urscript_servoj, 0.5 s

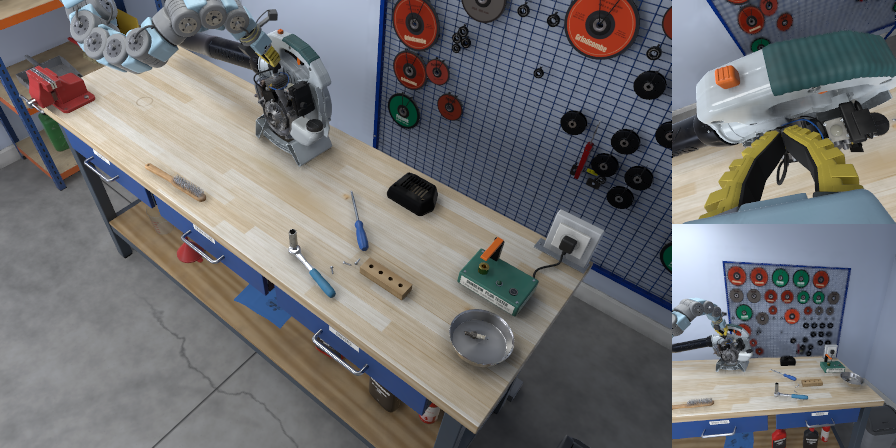R joints -48 8 26 27 76 -32 -22, 482 426 297, -3 53 -85, 100 7 0, 0. Torso joints 542. Base. Camera 1727 -374 1150, -53 44 -73, 65 76 -1
servoj([-0.8379, 0.1434, 0.4581, 0.4753, 1.3255, -0.5565, -0.3925])
rq_move(255)
set_torso([0.542])
set_base([0.000, 0.000, 0.0000])

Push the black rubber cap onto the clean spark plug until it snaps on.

servoj([-0.8430, 0.1436, 0.4699, 0.4738, 1.3527, -0.5491, -0.3903])
rq_move(144)
